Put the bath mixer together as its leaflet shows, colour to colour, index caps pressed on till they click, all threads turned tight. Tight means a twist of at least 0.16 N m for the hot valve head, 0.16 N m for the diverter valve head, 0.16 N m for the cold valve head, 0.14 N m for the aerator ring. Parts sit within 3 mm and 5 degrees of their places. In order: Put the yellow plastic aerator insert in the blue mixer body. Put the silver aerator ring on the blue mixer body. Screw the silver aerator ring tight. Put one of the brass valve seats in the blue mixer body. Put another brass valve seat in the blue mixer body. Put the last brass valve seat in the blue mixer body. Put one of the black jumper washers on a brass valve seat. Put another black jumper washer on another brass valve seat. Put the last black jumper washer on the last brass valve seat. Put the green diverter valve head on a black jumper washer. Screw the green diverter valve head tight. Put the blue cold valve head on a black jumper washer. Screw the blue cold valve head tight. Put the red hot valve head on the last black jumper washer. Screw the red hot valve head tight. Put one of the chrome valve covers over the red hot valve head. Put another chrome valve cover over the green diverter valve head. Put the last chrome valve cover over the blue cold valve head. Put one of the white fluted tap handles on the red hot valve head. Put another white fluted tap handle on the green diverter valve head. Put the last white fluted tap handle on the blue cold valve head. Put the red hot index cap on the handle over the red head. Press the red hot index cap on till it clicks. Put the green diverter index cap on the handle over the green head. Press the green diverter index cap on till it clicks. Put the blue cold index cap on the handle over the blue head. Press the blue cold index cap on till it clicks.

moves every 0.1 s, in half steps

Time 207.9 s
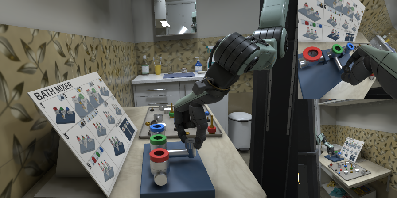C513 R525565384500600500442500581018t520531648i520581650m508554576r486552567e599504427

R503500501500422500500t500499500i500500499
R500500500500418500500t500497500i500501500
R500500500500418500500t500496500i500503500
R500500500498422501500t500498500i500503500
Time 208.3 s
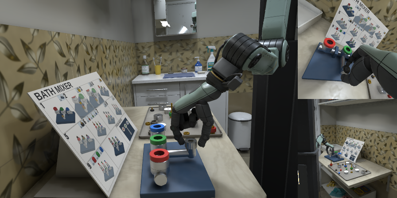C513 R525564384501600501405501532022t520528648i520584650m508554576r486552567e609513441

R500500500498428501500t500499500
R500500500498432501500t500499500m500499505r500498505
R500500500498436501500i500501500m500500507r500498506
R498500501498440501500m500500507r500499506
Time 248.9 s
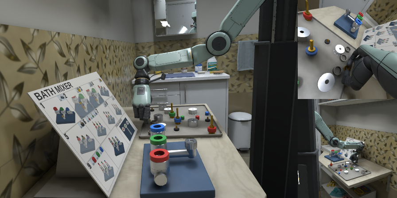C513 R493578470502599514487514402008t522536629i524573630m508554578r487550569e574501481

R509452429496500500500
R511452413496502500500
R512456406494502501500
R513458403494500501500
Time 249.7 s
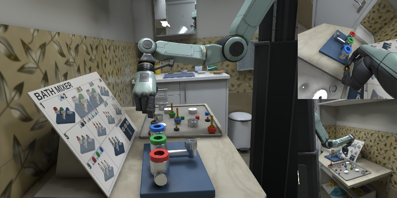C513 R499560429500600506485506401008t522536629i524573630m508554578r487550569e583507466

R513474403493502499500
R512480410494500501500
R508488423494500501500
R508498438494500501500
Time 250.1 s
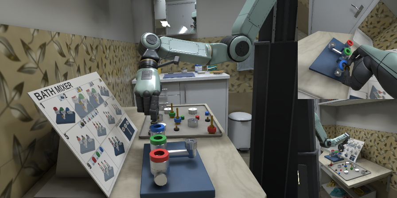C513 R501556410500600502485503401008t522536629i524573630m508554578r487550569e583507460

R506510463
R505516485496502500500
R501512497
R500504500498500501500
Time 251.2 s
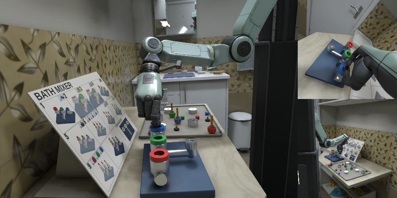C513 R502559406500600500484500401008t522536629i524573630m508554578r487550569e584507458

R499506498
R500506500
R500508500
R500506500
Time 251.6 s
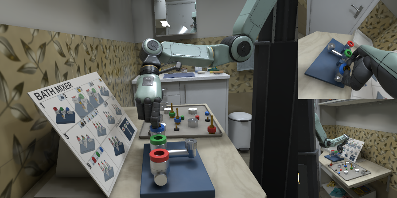C513 R501561406500600500484500401008t522536629i524573630m508554578r487550569e584507458

R500504500
R500504500t501502499
Rt500501500i500499500
Rt500499500i500501500
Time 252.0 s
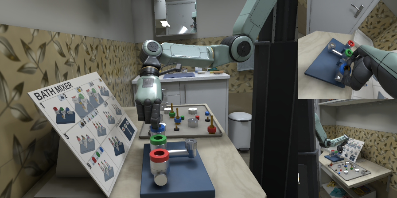C513 R501562406500600500484500401008t522536629i525573630m508554578r487550569e584507458

hold
Rt500499500i500502500
Rt500497500i499505500m500499504r500499503
Rt500494501i499508500m500499507r500499506
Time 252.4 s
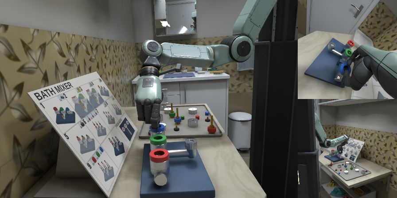C513 R501562406500600500484500401011t522534629i524576630m508553579r487550570e584507458

Rt500496500i499506500m500500507r500499507
Ri499503500m500500506r500499506
Rm500500504r500499504
Rt500501500m500500503
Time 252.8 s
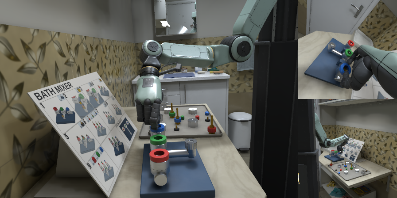C513 R501562406500600500484500401017t522530629i523581630m508553588r487548578e584507458

Rr500500501
Rr500500501
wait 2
R501484513500506500500
R501464528500512500500
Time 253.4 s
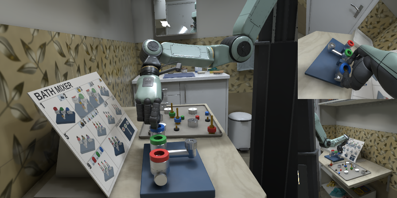C513 R501561406500600500484500401017t522531629i523581630m508553589r487548580e585507459

R500456546500520500500
R501456558500524500500
R501464554500522500500
R500474541502516499500
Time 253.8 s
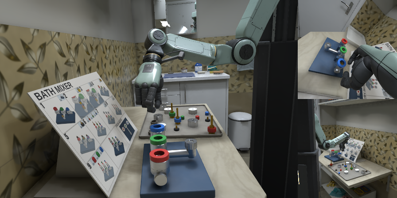C513 R501551418499600499467499406017t522531629i523581630m508553589r487548580e590510463

R499488522502508499500
hold
R500500500
hold
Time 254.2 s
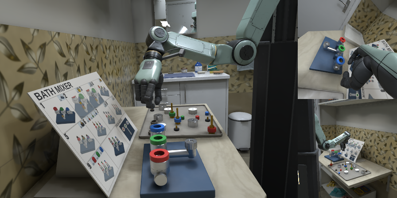C513 R501549421500600500464500407017t522531629i523581630m508553589r487548580e591511464

hold
Rt501497505i499505507
Rt500486515i497518517
Rt501470519i497533518
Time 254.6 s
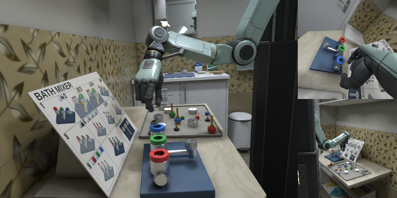C513 R501549421500600500464500407034t523521641i520596645m508553589r487548580e590511464

Rt499464512i499531509
R500500500t497472503i500522500
hold
hold
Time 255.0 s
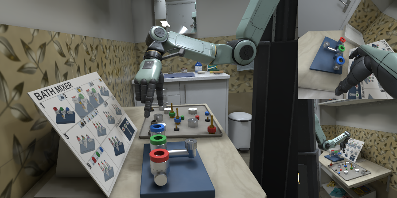C513 R501549421500600500464500407082t520488648i519625648m508553589r487548580e590511464

hold
hold
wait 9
R500502515t500506501i500493502
R499504533t500509501i500490502
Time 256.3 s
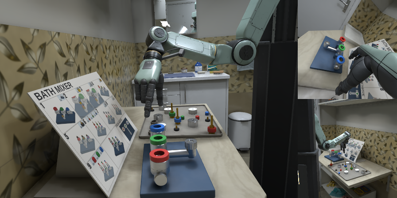C513 R501550423500600500464500407076t520491648i520621650m508553589r487548580e591511464

R499506548t500511501i500488501
R499508559t499510500i500489500
R500510572t499510500i500490500
R499510579500502500500t500510500i500490500
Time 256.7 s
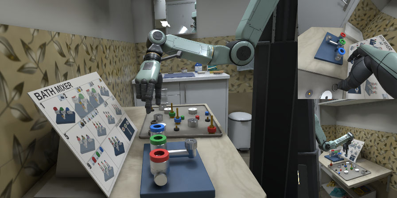C513 R501551435500600500464500407058t519503649i520607650m508553589r487548580e591511469

R498510583t500511500i500490500
R498512583t500510500i500490500
R498512581t500510500i500490500
R498510581t500509500i500489500
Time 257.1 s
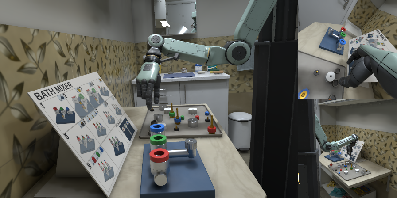C513 R500554456500600499463499407036t519518649i520592650m508553589r487548580e591511475

R498510583t500509500i500489500
R498512583t500510500i501489500
R500514582502502499500t500510500i501489500
R498512583t500510500i500494500
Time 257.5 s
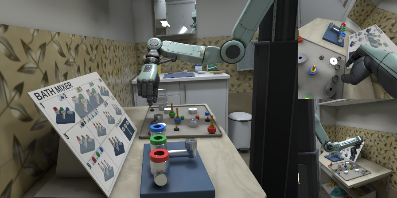C513 R500557473500600499462499407019t519528649i520580650m508553589r487548580e590510482

R498510583t500503500
R498512581t501504499i501494499m500500499r500500499
R498512581t500501500i500497500m500500501r500501500
R499512581t500504500r500500501
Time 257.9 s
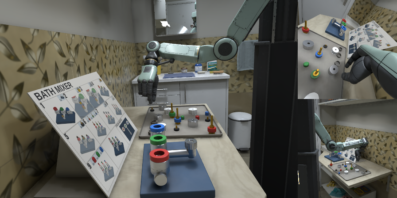C513 R500560493500600500462500407010t520534649i521574650m508553589r487549579e586507490

R498512583t500503499i500498499m499500500r499500500
R498514583t500501500i500501500m499500500r500499500
R498514581t500501500i500500499
R499514579502502499500t500504499i500497499m500500498r500500499
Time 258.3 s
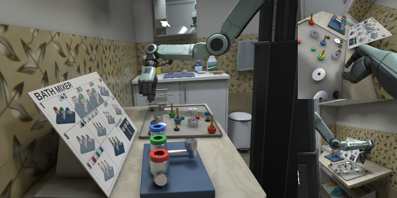C513 R499563510500600499462499407008t520536649i521574650m507553590r487548580e581501499

R500512572t501506499i501495499m501500496r500500496
R500512561t500505499
R500514550m500500496r500500496
R499512539t499496501i499506501m500500503r500500503
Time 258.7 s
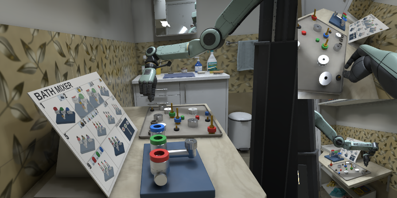C513 R499566525500600500461500408000t520542647i522569649m508553585r486548575e577495508

R500512526m500500503
R499510513
R500506504m500500502
hold
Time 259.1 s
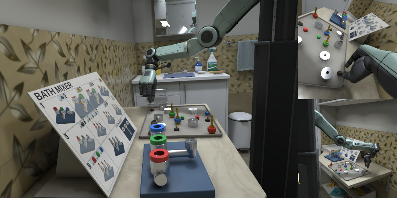C513 R499568528500600500461500408007t519538648i521575650m508553590r486548579e575492511

R500500500
hold
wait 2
R500516500
R500530500
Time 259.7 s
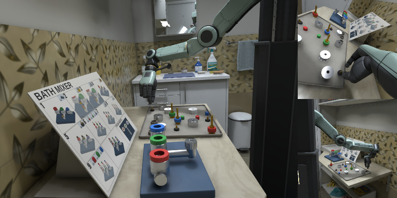C513 R499569528500600500461500408007t519537648i521575650m508553590r486548579e575492511

R500536500
R500534500
R500526500
R500516500
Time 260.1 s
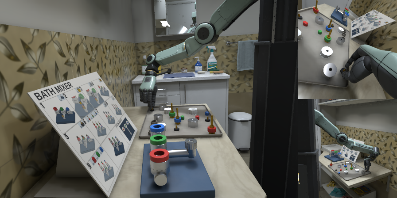C513 R499577528500600500461500408007t519537648i521575650m508553590r486548579e572488513

R502508499
hold
hold
R500500500t500502500
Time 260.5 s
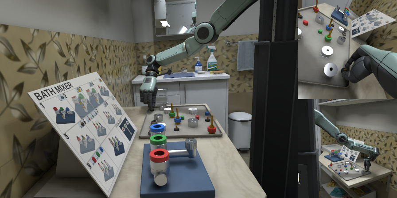C513 R499578528500600500461500408007t519537648i521575650m508553590r486548579e572487513

R500502500t500505500i500497500
hold
Rt500504500i500497500
Rt500504500i500497500
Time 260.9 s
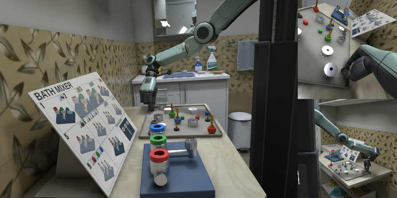C513 R499578528500600500461500408000t519543649i521572650m508553590r486548579e571487513

Rt500504500i500497500
Rt500504500i500496500
Rt500504500i500496500
Rt500500499i500501500
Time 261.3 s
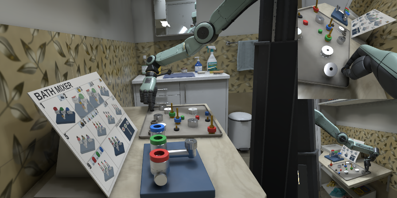C513 R499578528500600500461500408000t519546649i521569650m508553590r486548579e571487513

Rt500504499i500497499m500500499r500500499
Rt501507497i501493497m500499496r500500496
Rt501507498
Rm500500496r500500496
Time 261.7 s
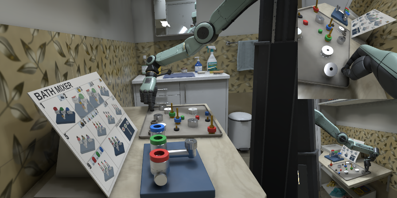C513 R499578528500600500461500408000t519547648i522568649m508552586r486548575e571487513

Rm500500496r500500497
Rm500500496r500501497
Rm500500496r500501497
hold
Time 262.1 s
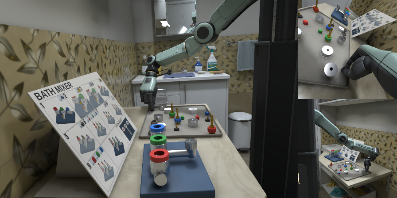C513 R499578528500600500461500408000t519547648i522568649m508553581r486549571e571487513

R499498498m500500496r500501497
R499486492
R500474480m500500497r500501498
R503470460
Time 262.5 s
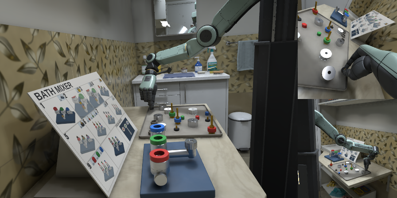C513 R499575526500600500461500408000t519547648i522568649m508553578r486550569e574491511

R502472443m500501498r500502498
R501472426
R501472410
R504474401
